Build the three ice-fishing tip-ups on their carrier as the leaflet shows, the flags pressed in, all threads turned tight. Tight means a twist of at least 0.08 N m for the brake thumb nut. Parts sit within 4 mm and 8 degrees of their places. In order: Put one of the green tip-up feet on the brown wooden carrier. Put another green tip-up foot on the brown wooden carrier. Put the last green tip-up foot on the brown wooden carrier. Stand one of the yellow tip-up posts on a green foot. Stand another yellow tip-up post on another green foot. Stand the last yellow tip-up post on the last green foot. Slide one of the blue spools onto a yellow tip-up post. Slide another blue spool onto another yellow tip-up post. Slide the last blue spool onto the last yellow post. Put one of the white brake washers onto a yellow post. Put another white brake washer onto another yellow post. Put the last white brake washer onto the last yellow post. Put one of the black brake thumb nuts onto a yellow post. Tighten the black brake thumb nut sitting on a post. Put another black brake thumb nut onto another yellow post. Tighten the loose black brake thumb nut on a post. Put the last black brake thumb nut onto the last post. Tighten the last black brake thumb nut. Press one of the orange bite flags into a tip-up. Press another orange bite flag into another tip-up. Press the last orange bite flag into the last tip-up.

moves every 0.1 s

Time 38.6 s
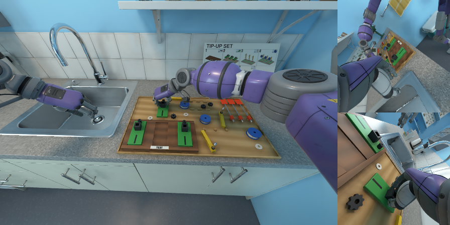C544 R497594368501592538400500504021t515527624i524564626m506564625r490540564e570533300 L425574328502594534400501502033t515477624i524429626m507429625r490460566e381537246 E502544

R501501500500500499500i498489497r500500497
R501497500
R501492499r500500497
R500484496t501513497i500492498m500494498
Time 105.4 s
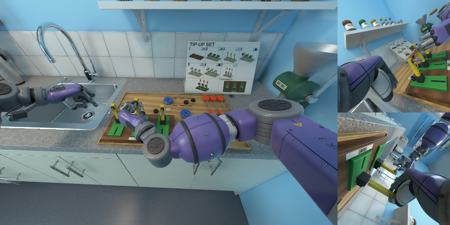C544 R473568335503502600400495503009t515535624i524558626m507559625r490543556e568550297 L425575343542587527436549441000t521456580i517452625m506457574r490460566e382547245 E502544

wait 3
R500501500
R501503500
R501504500
R500505500
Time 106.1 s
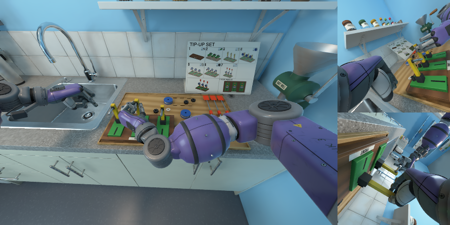C544 R474569335503502600400495503009t515535624i524558626m507559625r490543556e568550297 L425575343542587527436549441000t521456580i517452625m506457574r490460566e382547245 E502544

R500506500
R500506499
R500506500e499500500
R500505500
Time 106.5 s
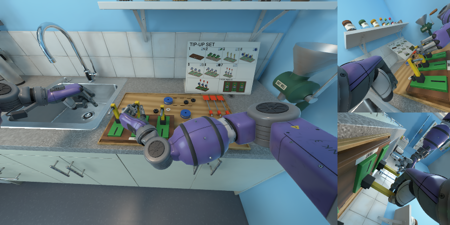C544 R474572335503502600400495503009t515535624i524558626m507559625r490543556e568552297 L425575343542587527436549441000t521456580i517452625m506457574r490460566e382547245 E502544

R500505500
R500506500
R500505500
R500505500
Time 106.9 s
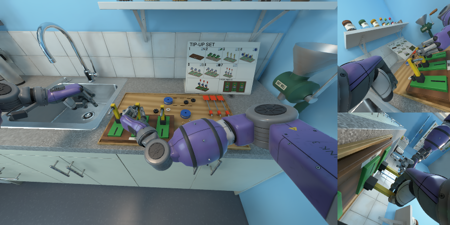C544 R474574335503502600400496503009t515535624i524558626m507559625r490543556e568553296 L425575343542587527436549441000t521456580i517452625m506457574r490460566e382547245 E502544

R500505500
R500505500
R500504500
hold
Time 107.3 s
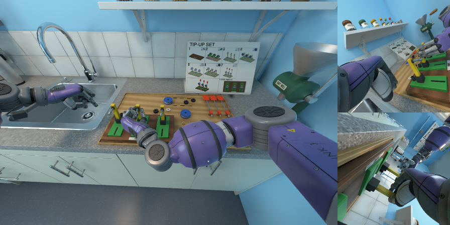C544 R474576335503502600400495503009t515535624i524558626m507559625r490543556e568554296 L425575343542587527436549441000t521456580i517452625m506457574r490460566e382547245 E502544

hold
R500501500t502511497i499494498m499495498
R500501500500499500500t501500500i500499500m500499500
Rt500499500i500501500m500501500
R500500500500500500500t500499500i500502500m500502500
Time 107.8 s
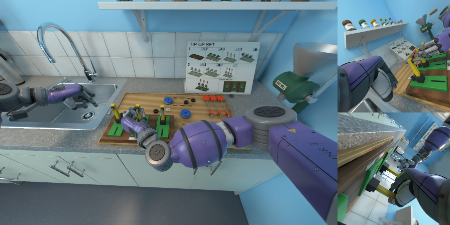C544 R474576335502502600400495502012t515533625i524559626m507560625r490543556e568554296 L425575343542587527436549441000t521456580i517452625m506457574r490460566e382547245 E502544

Rt501499500i500502500m500502500
R500500500t501498500i500503500m500503500
Rt500495500i500506500m500505500r500498504
R500500499t500499500i499502500m500501500r500499505
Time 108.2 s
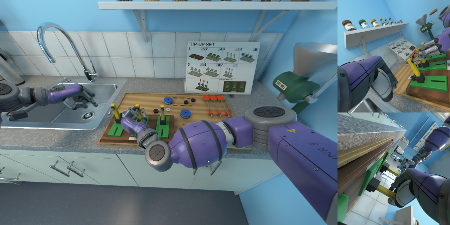C544 R474576335502502600400495502018t515531625i524563626m507564625r490542557e568554296 L425575343542587527436549441000t521456580i517452625m506457574r490460566e382547245 E502544

R500500493t500495499i499505499m500506500r500499505
R500499485498501499500t500490499i500509499m500510500r500499505
R500497471493501498500t500485500i500515500m500515500r500499505e494499502
R500496461487502496500t500483500i500517500m500517500r500499504e491497503
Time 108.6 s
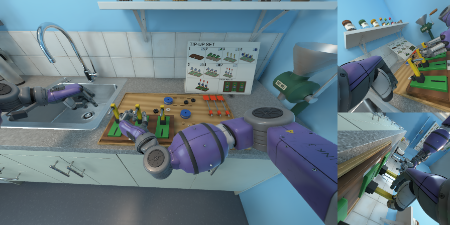C544 R474576328503506600400497503039t515521624i524574625m507575625r490541564e567554296 L425575343542587527436549441000t521456580i517452625m506457574r490460566e382547245 E502544

R503494461485503495500t500487500i500512500m500511500e490497503
R506492467485503496500e492497502
R510491480487502497500e499494502
R514489490487502497500
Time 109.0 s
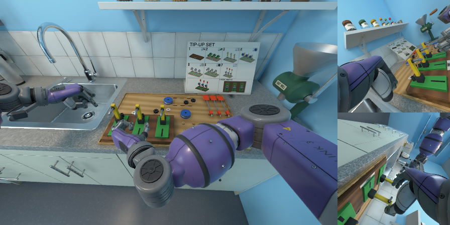C544 R476573314507527596400504506062t515508624i524585625m507585625r490540566e565553297 L425575343542587527436549441000t521456580i517452625m506457574r490460566e382547245 E502544

R519488505486503498500
R522486519484503498500
R525485533481503498500
R527485541478504499500
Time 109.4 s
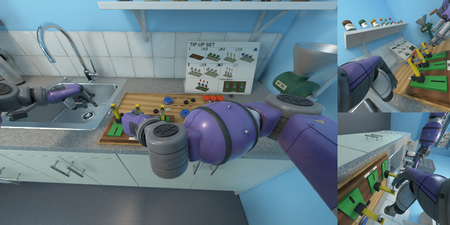C544 R485568321512548587401509509063t515508624i524586625m507586625r490540566e575545297 L425575343542587527436549441000t521456580i517452625m506457574r490460566e382547245 E502544

R529486545476504500500
R530489545475504501500
R532495541476503502500
R535502538477503503500
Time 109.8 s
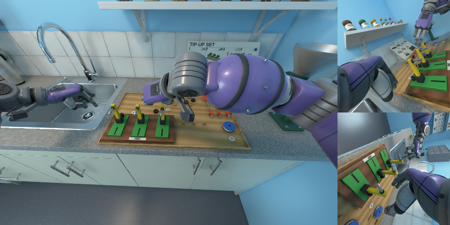C544 R499565339516576564401512510063t515508624i524586625m507586625r490540566e587535294 L425575343542587527436549441000t521456580i517452625m506457574r490460566e382547245 E502544

R537512531477502504500
R540520527476501505500
R541528524476501506500
R538532520476500506500
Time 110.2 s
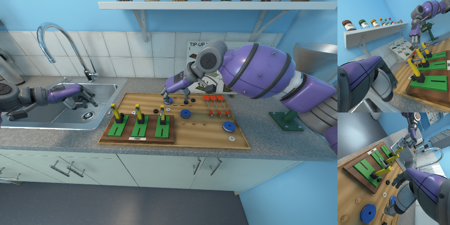C544 R515573350511594534401508509063t515508624i524586625m507586625r490540566e592538291 L425575343542587527436549441000t521456580i517452625m506457574r490460566e382547245 E502544

R533537516477499506500
R524537512480498506500e488515504
R514531507485499505500e487511505
R507522504490499504500
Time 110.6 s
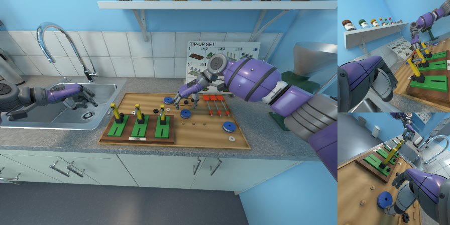C544 R526587354502600507400502506063t515508624i524586625m507586625r490540566e588544292 L425575343542587527436549441000t521456580i517452625m506457574r490460566e382547245 E502544

R502511502495499502500
R501504500
hold
hold
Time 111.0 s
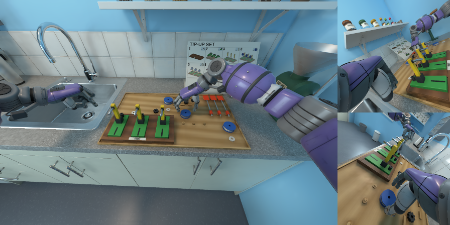C544 R526591354499600500400499505063t515508624i524586625m507586625r490540566e586545292 L425575343542587527436549441000t521456580i517452625m506457574r490460566e382547245 E502544

R501508501500501499500
R501515501501501498500t500504500i500497500m500497500
R500516500t500506500i500495500m500495500
R500511500t500506500i500495500m500495500
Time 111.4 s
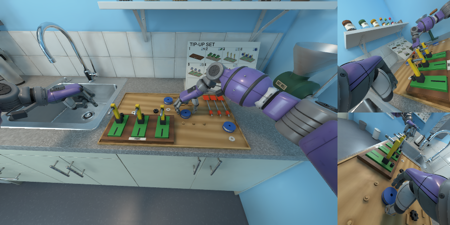C544 R527596354501600501400501506057t515511624i524583625m507583625r490540566e586547292 L425575343542587527436549441000t521456580i517452625m506457574r490460566e382547245 E502544

R500507500t500505500i500495500m500495500
Rt500504500i500495500m500495500
Rt500504500i500495500m500495500
Rt500499500i500495500m500495500
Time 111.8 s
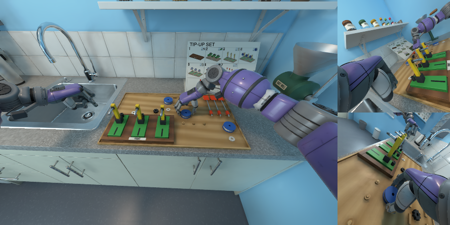C544 R527597354501600501400501506048t515515624i524578625m507578625r490540566e586548292 L425575343542587527436549441000t521456580i517452625m506457574r490460566e382547245 E502544

Rt500502500i500499500m500499500
Rt500510499i499497500m499497499r500500498
Rt501518497i499495499m499495498r500500497
Rt501518497i499492499m500493498r500500497
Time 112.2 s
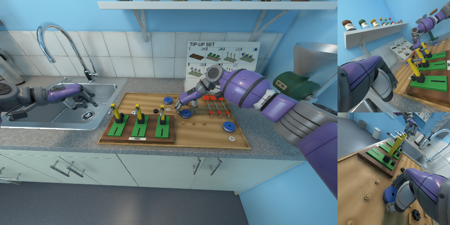C544 R527597354501600501400501506045t515516624i524577626m506576625r490540564e586548292 L425575343542587527436549441000t521456580i517452625m506457574r490460566e382547245 E502544

R500499500t501518497i499490498m500491498r500500497
R500494500501500500500r500500497
R499486499504501500500r500500497
R495472494510503500500r500500497
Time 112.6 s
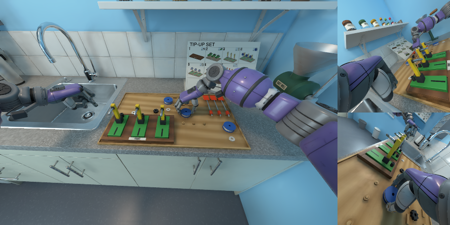C544 R527595354501600503400501506044t515517624i524576625m506576625r490540560e587547291 L425575343542587527436549441000t521456580i517452625m506457574r490460566e382547245 E502544

R490460489516504500500
R485455483520504500500r500501498e529481486
R479456479522503499500
R473460475523502499500
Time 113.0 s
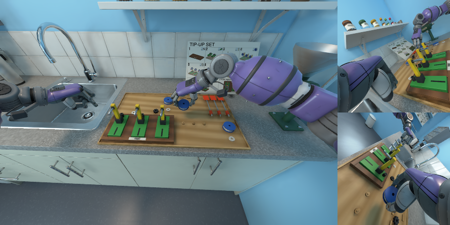C544 R520577349503595531401499512044t515517624i524576625m506576625r490541558e598540286 L425575343542587527436549441000t521456580i517452625m506457574r490460566e382547245 E502544

R469465474524502499500r500501498
R465469473524502499500
R462472473524502499500
R460480473524501498500
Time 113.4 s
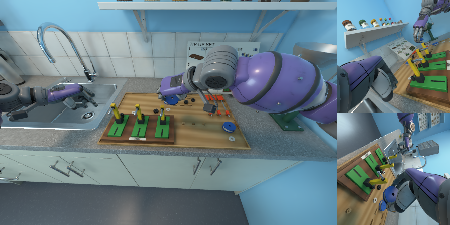C544 R506562339506578562401497514044t515517624i524576625m506576625r490542556e597537287 L425575343542587527436549441000t521456580i517452625m506457574r490460566e382547245 E502544

R457487473526500498500
R457497471526500499500
R459505470526500499500
R463514469526499499500
